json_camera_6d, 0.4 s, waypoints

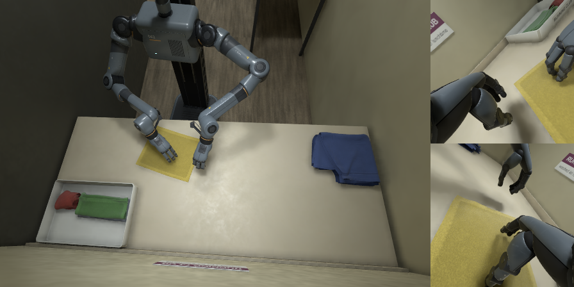R -260 36 1248, 6 40 92, 68 66 -33, 96, tips 17 -11 122, 28 100 125, 6 105 125, -18 105 121. L -76 82 1156, 2 41 91, 36 -85 38, 36, tips 17 -20 124, 26 -73 125, 6 -73 125, -15 -74 121. Base. Camera 1196, -4 -39 -92
{"right": {"position": [-0.260, 0.036, 1.248], "rotation": [0.734, -0.639, 0.230, 0.677, 0.659, -0.329], "gripper": 0.096, "thumb": [0.017, -0.011, 0.122], "index": [0.028, 0.100, 0.125], "middle": [0.006, 0.105, 0.125], "ring": [-0.018, 0.105, 0.121]}, "left": {"position": [-0.076, 0.082, 1.156], "rotation": [-0.932, -0.323, 0.167, 0.363, -0.853, 0.376], "gripper": 0.036, "thumb": [0.017, -0.020, 0.124], "index": [0.026, -0.073, 0.125], "middle": [0.006, -0.073, 0.125], "ring": [-0.015, -0.074, 0.121]}, "base": [0.000, 0.000, 0.000]}

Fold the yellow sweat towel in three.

{"right": {"position": [-0.259, 0.046, 1.271], "rotation": [0.735, -0.638, 0.230, 0.676, 0.659, -0.329], "gripper": 0.096, "thumb": [0.017, -0.012, 0.122], "index": [0.029, 0.105, 0.124], "middle": [0.006, 0.105, 0.124], "ring": [-0.018, 0.105, 0.121]}, "left": {"position": [-0.076, 0.082, 1.156], "rotation": [-0.932, -0.323, 0.168, 0.363, -0.852, 0.376], "gripper": 0.036, "thumb": [0.017, -0.021, 0.124], "index": [0.026, -0.074, 0.125], "middle": [0.006, -0.073, 0.125], "ring": [-0.015, -0.075, 0.121]}, "base": [0.000, 0.000, 0.000]}
